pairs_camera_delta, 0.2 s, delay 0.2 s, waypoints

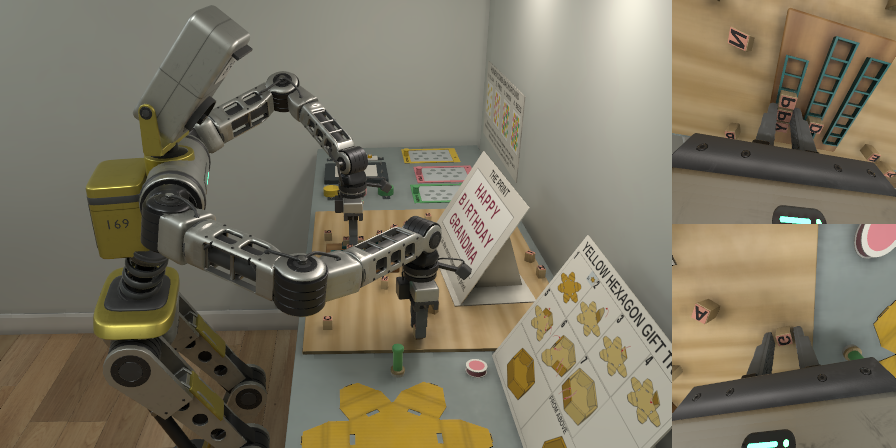R 167 209 1317, 2 90 43, 13 42 -90, 28. L 45 35 1652, 3 90 43, -1 43 -90, 19. Base. Camera 790, -3 -90 -43

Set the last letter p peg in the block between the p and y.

R: position x=+0 y=+0 z=+0 | L: position x=+0 y=+0 z=+0 rotation rx=+0.0 ry=-0.7 rz=-0.4 grip=-5 | base forward=+0 left=+0 turn_left=+0.0
